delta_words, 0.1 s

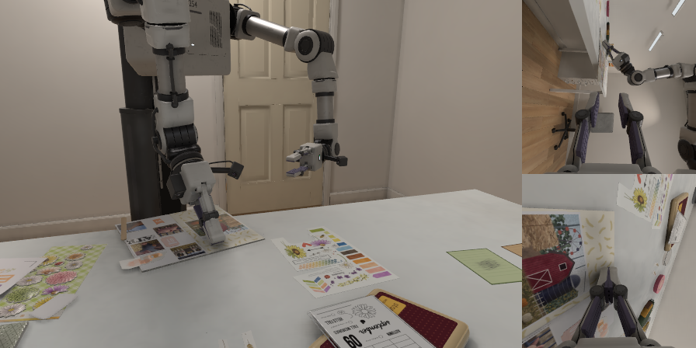R -81 273 597, 39 71 -59, 39 -71 -59, 0. L 83 238 957, -55 4 -84, -2 -100 -3, 29. Camera 291, 0 26 97, 100 0 0

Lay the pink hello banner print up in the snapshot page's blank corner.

R right 4 down 4 near 36 cw 4 open 1 L near 1 tipaway 0
